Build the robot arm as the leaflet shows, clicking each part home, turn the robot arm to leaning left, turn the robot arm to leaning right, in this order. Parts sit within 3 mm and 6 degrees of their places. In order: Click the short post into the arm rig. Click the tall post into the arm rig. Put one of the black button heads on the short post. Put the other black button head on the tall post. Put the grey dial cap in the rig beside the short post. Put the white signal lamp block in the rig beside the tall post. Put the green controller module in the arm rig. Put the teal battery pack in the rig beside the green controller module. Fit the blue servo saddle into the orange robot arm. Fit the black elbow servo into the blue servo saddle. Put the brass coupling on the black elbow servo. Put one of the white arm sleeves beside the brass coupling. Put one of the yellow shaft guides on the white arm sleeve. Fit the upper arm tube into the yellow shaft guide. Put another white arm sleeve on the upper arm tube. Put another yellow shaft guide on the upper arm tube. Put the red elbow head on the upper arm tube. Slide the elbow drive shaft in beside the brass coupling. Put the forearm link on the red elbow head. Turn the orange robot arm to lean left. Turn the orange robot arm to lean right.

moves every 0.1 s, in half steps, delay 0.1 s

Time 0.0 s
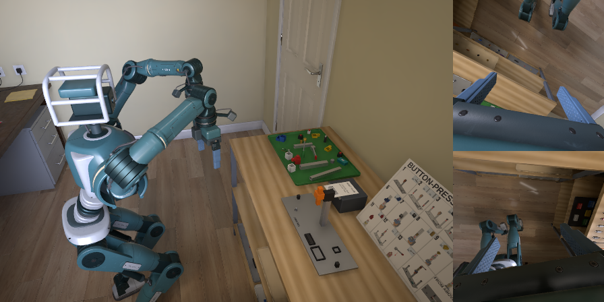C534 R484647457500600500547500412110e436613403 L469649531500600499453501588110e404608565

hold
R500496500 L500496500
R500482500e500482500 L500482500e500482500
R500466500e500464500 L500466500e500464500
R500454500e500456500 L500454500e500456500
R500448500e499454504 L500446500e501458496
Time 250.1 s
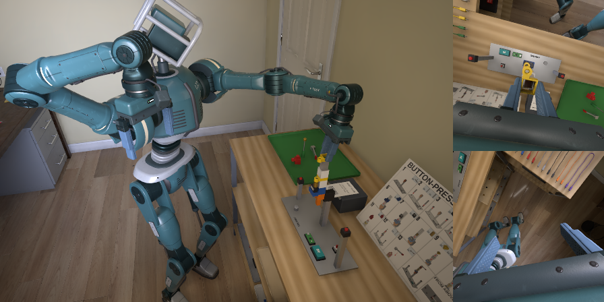C534 R456596400500600500443500418110e386563418 L579647453482598496481501598026e546605516

L500506500
L500508500
L500508500
hold
hold
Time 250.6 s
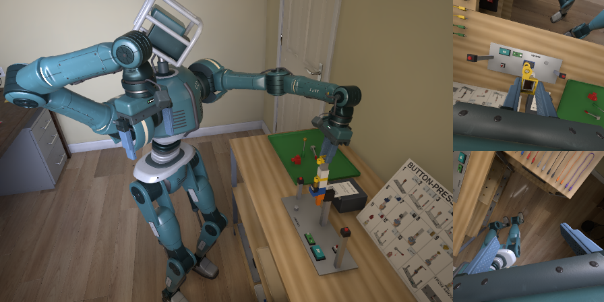C534 R456596400500600500443500418110e386563418 L579649453483598495481502598026e547606518

L500500500
hold
L500502500
L500514500
L500528500
L500536498
L500536498
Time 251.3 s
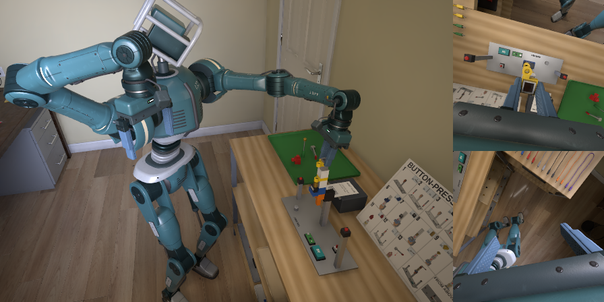C534 R456596400500600500443500418110e386563418 L579654453483598495481502598026e548609519

L500528500
L500522500
L500524500
L500530500
L500530500
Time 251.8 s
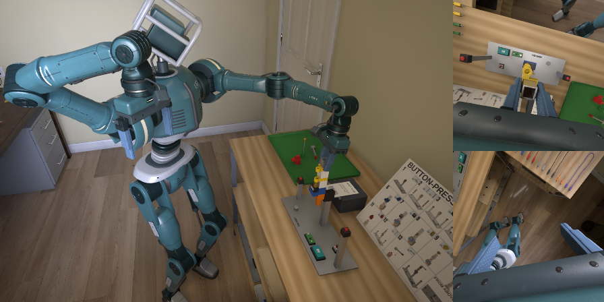C534 R456596400500600500443500418110e386563418 L579657453483598494481502598026e549611520

hold
hold
L500516500
L500504500
L500500500
L500498500
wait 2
L500498500500500500510
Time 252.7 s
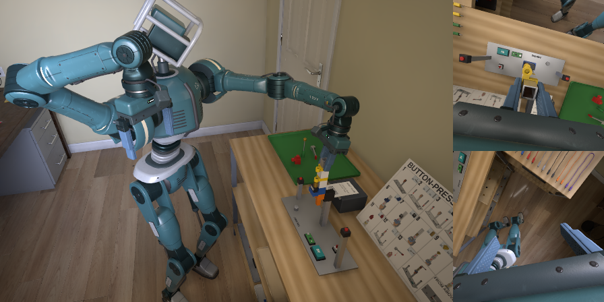C534 R456596400500600500443500418110e386563418 L579657453482598495481502598026e549611519

hold
hold
hold
L502490500
L506474501
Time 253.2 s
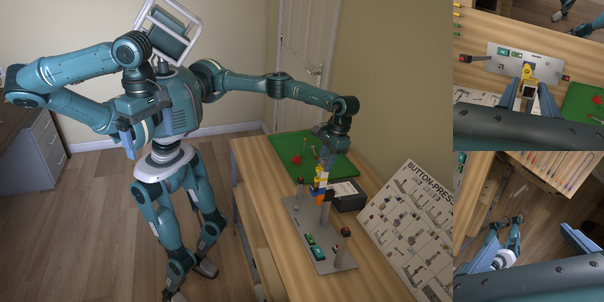C534 R456596400500600500443500418110e386563418 L579656453482598495481502598036e548610519

L508458501
L509442504
L505446515500502498500
L496462534501502496500
L489476549501502494508
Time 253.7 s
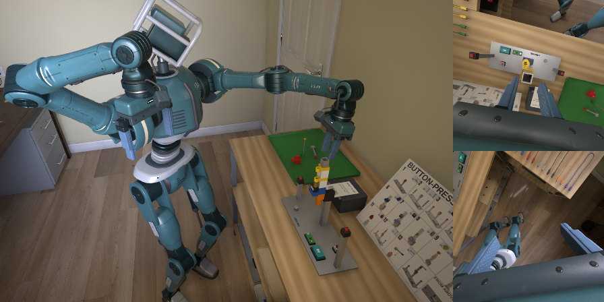C534 R456596400500600500443500418110e386563418 L580644457484599495482502598036e549604522

L483490562501504494500
L472506574501504494500
L465518583501504494500
L463522591503504494500
L463524593503504494500
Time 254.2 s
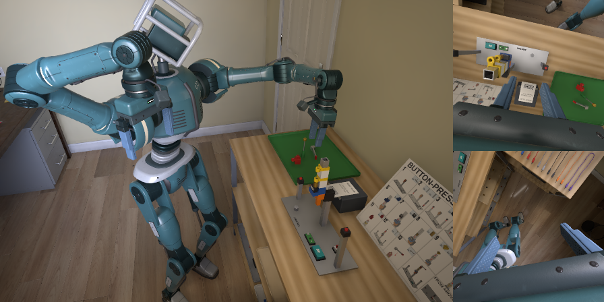C534 R456596400500600500443500418110e386563418 L572645478491600497486502599044e559606550

L463526593501504494500
L469530592501504494500
L477536593503504494500e491512596
L490544590503506494500
L505554584503506494500
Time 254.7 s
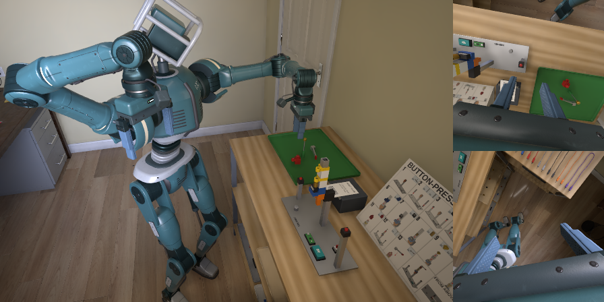C534 R456596400500600500443500418110e386563418 L565653501497600498490501599044e558610572

L516562578501504492500
L523568573501504492500
L524572569501504492500
L523574567501504492500
L523572567501506492500
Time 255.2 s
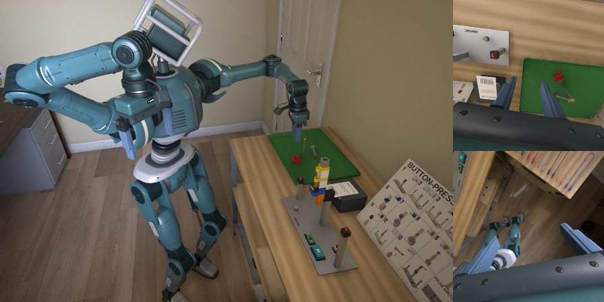C534 R456596400500600500443500418110e386563418 L570671521505600499494501600044e552616593

L523574567501506492500
L521574565501504492500
L521574563501504492500
L521574565501504492500
L521574565499504492500
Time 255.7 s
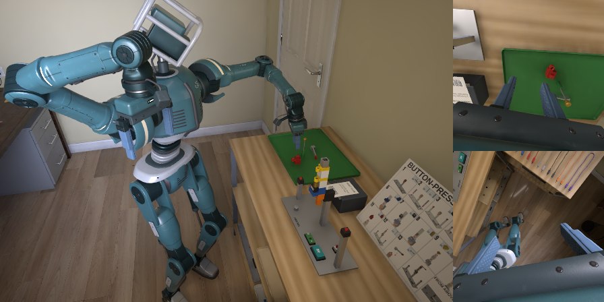C534 R456596400500600500443500418110e386563418 L576691539512599500499500600044e543621606

L521574565499504492500
L519570562501504494500
L517562554501502496500
L515550543
L509532528
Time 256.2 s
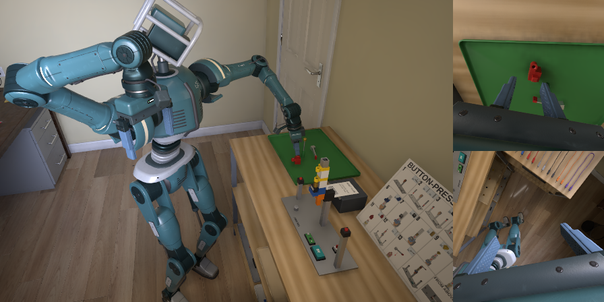C534 R456596400500600500443500418110e386563418 L581711557517598500502500600044e537622613

L504514513
hold
hold
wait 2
L504522499
L506542499500498502500
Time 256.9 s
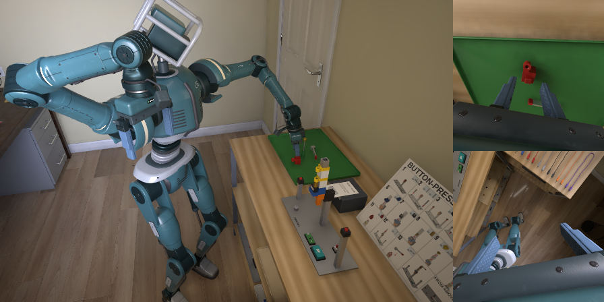C534 R456596400500600500443500418110e386563418 L582713559517598500502500600044e537623614

L506546499
L506536499
L504528501e513506484
L504522501
hold
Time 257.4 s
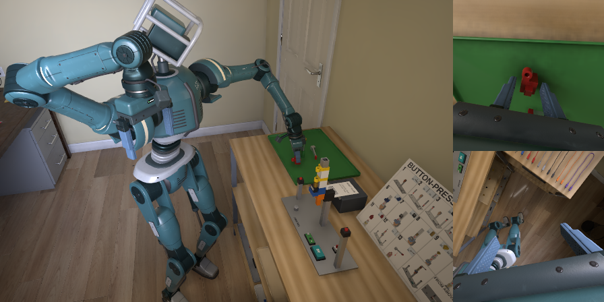C534 R456596400500600500443500418110e386563418 L584724559517599500501500600044e541626609

L500504500
hold
L500500500500500500460
L500500500500500500460
L500500500500500500460
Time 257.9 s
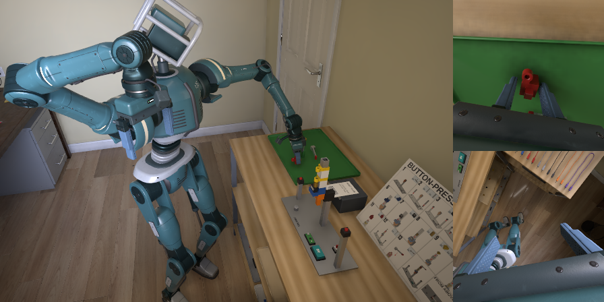C534 R456596400500600500443500418110e386563418 L584725558517599500501500600036e541626608

hold
hold
hold
L500488500
L500470500
L500456500
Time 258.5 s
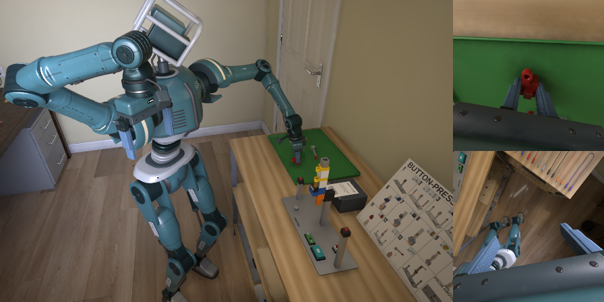C534 R456596400500600500443500418110e386563418 L584723559517599500501500600026e540625610

L500452500
L500462500
L500484500
hold
L500500500
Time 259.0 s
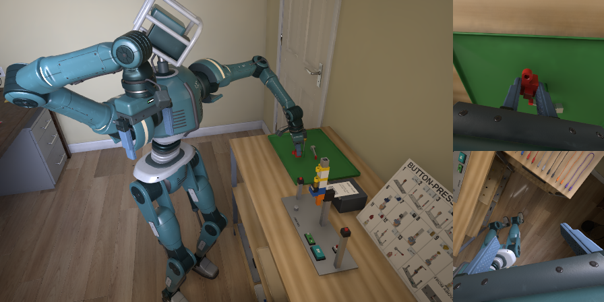C534 R456596400500600500443500418110e386563418 L584714558517599500501500600026e538623612

hold
L501490492
L502472476
L501450458500498500500
L502432443500496500500
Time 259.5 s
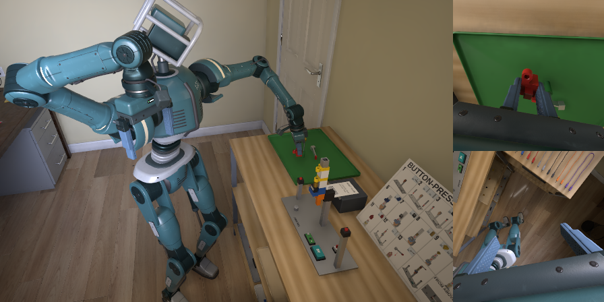C534 R456596400500600500443500418110e386563418 L584708553517599500500500600026e539622611

L503424438500496500500
L503422436500496500500
L504422434500496500500
L504422434498494500500
L504420432498494500500e530484459
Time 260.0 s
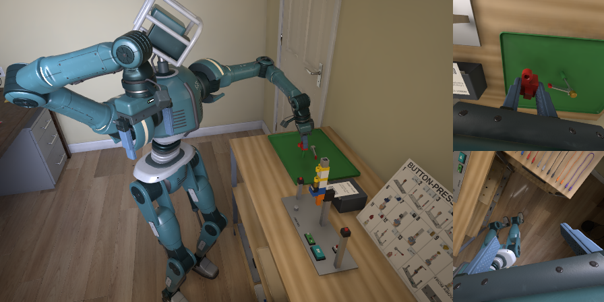C534 R456596400500600500443500418110e386563418 L585689537517599500496500600026e544621605

L504420434500496500500e531480453
L504420434500496500500e532478447
L504422434500494500500e527474442
L504422432500494500500e527476440
L504422432500496500500e524472435
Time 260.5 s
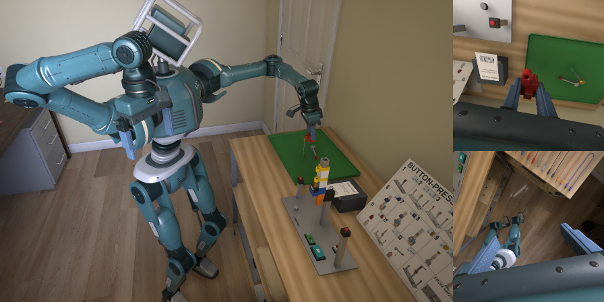C534 R456596400500600500443500418110e386563418 L586667519517599501491501600026e553616591

L505426428498496500500e523474427
L507430424498494500500e520474420
L512440419e516472413
L516446413500496498500e508468408
L514456409500494498500e503474401
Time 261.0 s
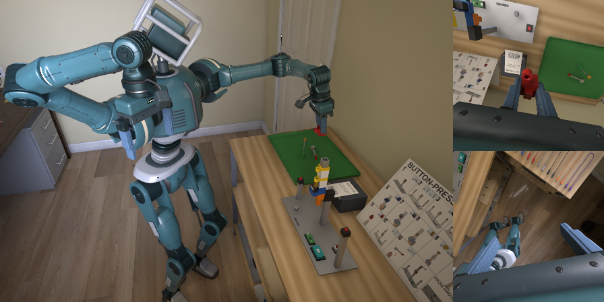C534 R456596400500600500443500418110e386563418 L589647495517599501486501599026e559607565

L511462404498494498500e496476400
L503474401498496498500
L492484399498496498500
L479494401
L468502405498498500500
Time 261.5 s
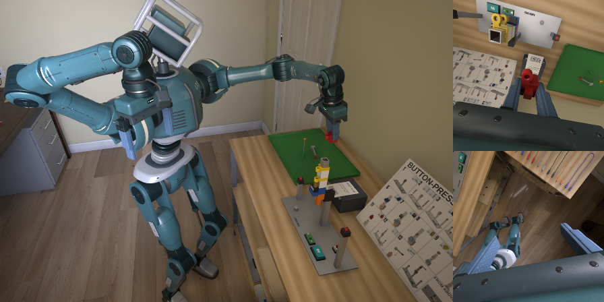C534 R456596400500600500443500418110e386563418 L588640468517599501482502598026e555602537

L467508421
L472510440
L482506462
L493502484
hold
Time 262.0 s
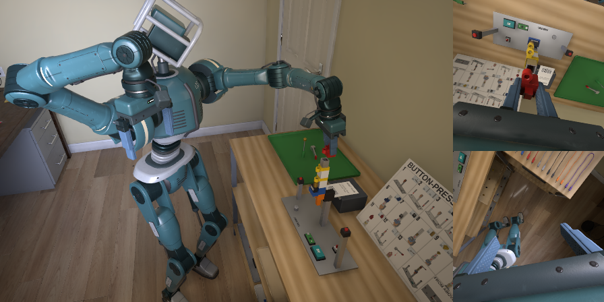C534 R456596400500600500443500418110e386563418 L582642454517598501481502598026e550602524

hold
L490504498500498500500
L482506497
L484508497502498500500
L490510498
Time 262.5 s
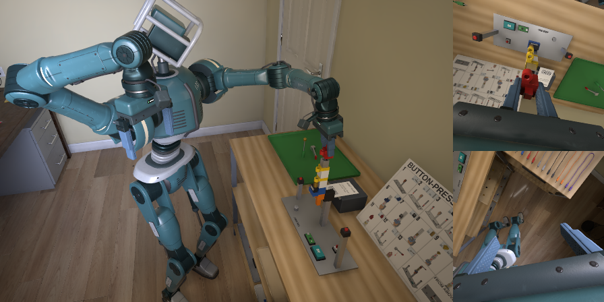C534 R456596400500600500443500418110e386563418 L580643454517598501480502598026e550602524

L494510499
L498506500
hold
L500502500
hold
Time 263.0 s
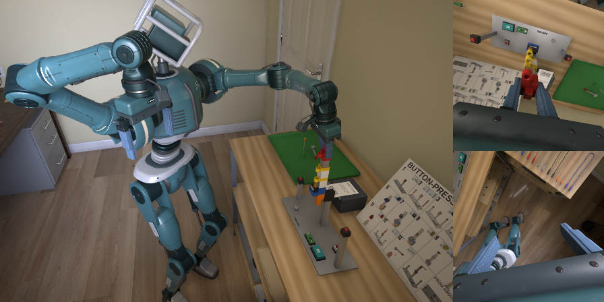C534 R456596400500600500443500418110e386563418 L579644454517599502480502598026e550603524

L500500500
hold
L500500500
L500502500
L500504500
L500506502
L500508500
L500508500
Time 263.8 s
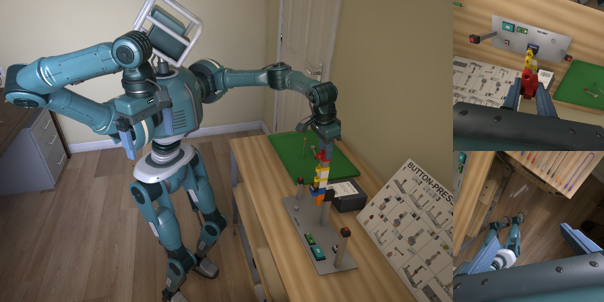C534 R456596400500600500443500418110e386563418 L579645454517599502480502598026e550603524

hold
L500502500
hold
hold
L500508500
L500518500
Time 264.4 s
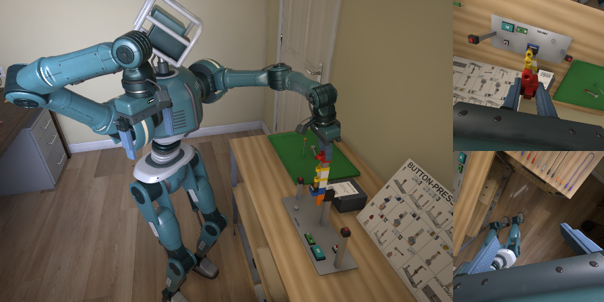C534 R456596400500600500443500418110e386563418 L579646454517598502480502598026e550604524

L500522500
L500520500
L500520500
L500522500
L500524500
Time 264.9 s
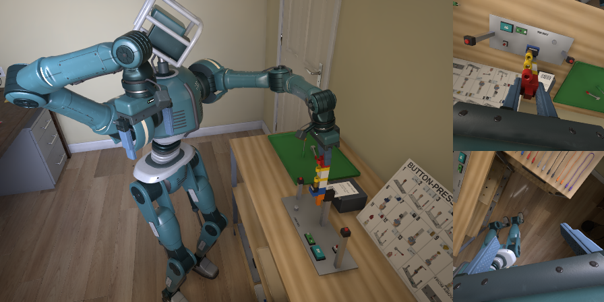C534 R456596400500600500443500418110e386563418 L579651454517598502480502598026e551607525

L500530500
hold
hold
L500516498
L500504498
L498500498
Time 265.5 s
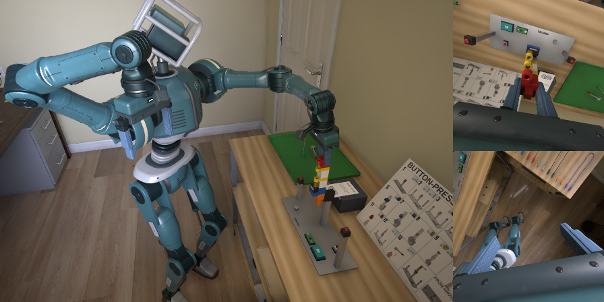C534 R456596400500600500443500418110e386563418 L579651454518598501480502598026e551607525

L498498500
L498496500
hold
hold
L498496500500500500510
hold
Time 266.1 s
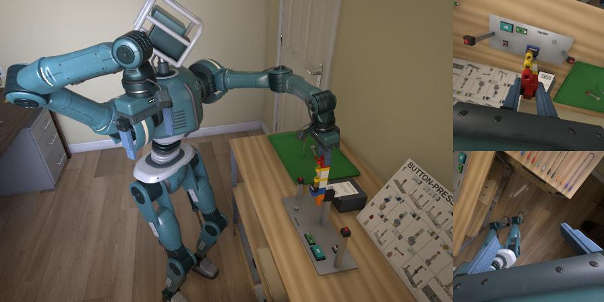C534 R456596400500600500443500418110e386563418 L579651454517598502480502598026e551606525

L500498500
hold
L500492500
L496476501
L492458501
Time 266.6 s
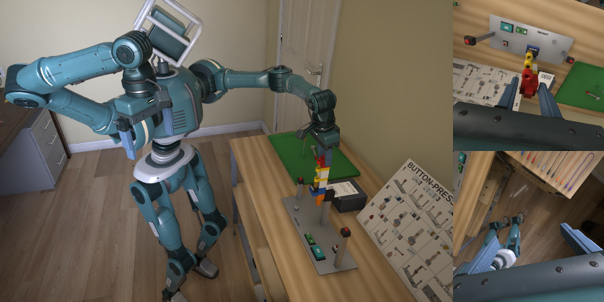C534 R456596400500600500443500418110e386563418 L579650454517598502480502598036e551606524

L490442500
L493444517
L501464551
L512490579500498500497
L518516593
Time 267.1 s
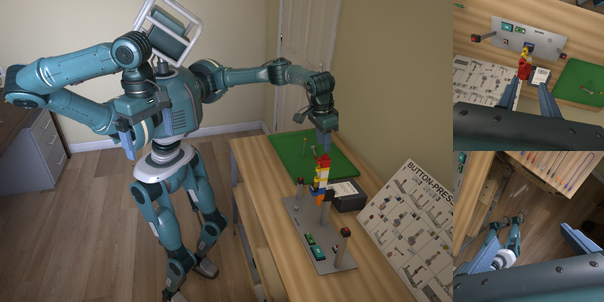C534 R456596400500600500443500418110e386563418 L578638461518598502480502598034e554600534

L519530597502494500500
L521534597502488500500
L521536599502486502500
L519538597500486502500
L517538597500484500500
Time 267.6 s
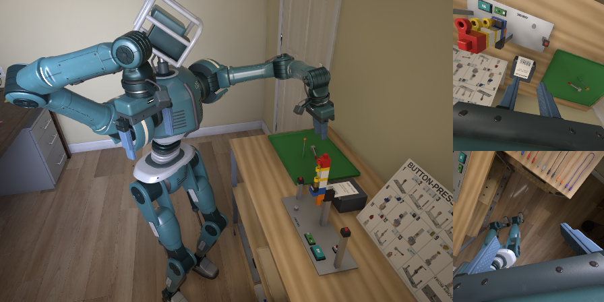C534 R456596400500600500443500418110e386563418 L583646487517598503471502596033e559606560

L515538598502484500500
L511540597502486500500
L505544596502486502500
L500544593502484502500
L496546593502484500500
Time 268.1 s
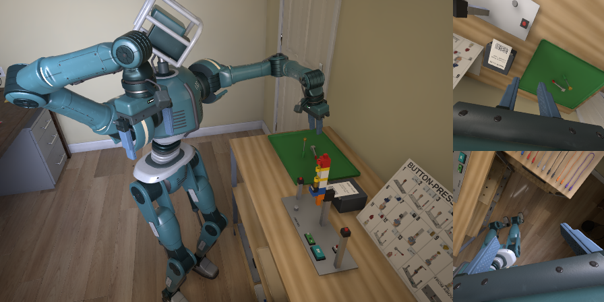C534 R456596400500600500443500418110e386563418 L586656512516598506459501591033e557611580

L496550591500486500500
L500552591500486500500
L506554590502484500500
L511554587502486500500
L513556588500486500500
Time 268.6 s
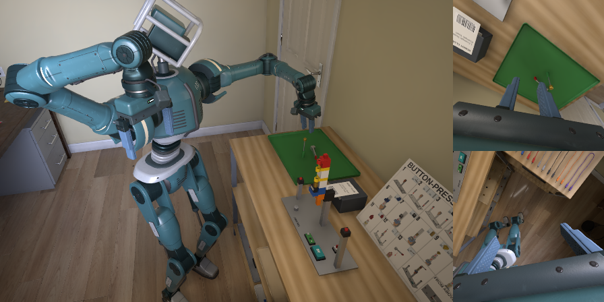C534 R456596400500600500443500418110e386563418 L585670537515598509446501584033e547617601

L517556586500484502500
L519556585502486502500
L520556583502490500500
L516548572500492498500
L512536555
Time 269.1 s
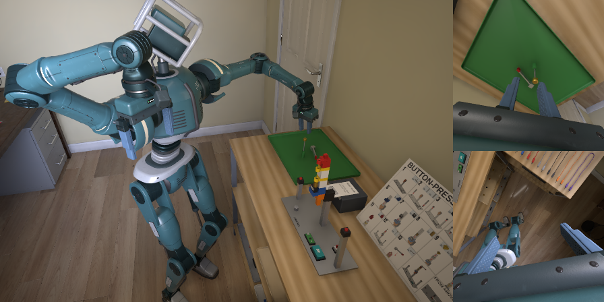C534 R456596400500600500443500418110e386563418 L590685561513598512436499577033e538619613

L508524536
hold
hold
hold
hold
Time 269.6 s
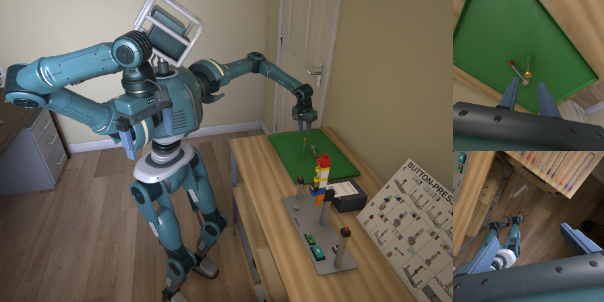C534 R456596400500600500443500418110e386563418 L591691569514598512435500576033e535619616

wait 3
L506522501500502502500
L508542503
L508546503
L506538503
L504530503
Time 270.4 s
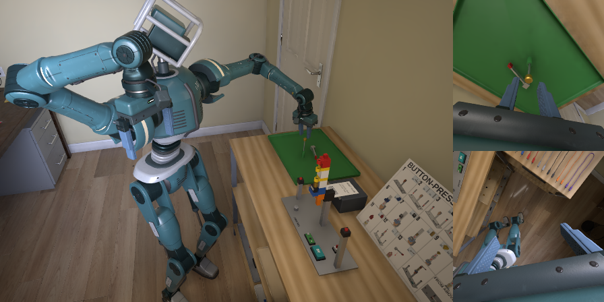C534 R456596400500600500443500418110e386563418 L593699570513599511435499576033e537621614

L502520502
L502510502
hold
L500500500
L500500500500500500467
